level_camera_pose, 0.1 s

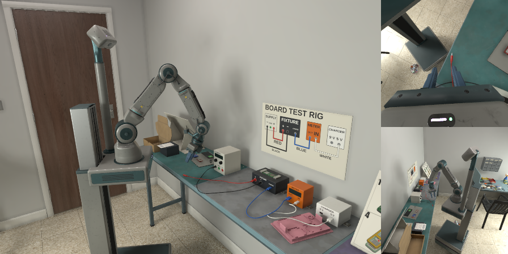R -33 565 1398, -40 90 19, 47 2 88, 36. Base. Camera 701, -1 26 97, 100 4 0
R492641599460590519547502588036 B500500500

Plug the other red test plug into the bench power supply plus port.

R489638607455585527552500586036
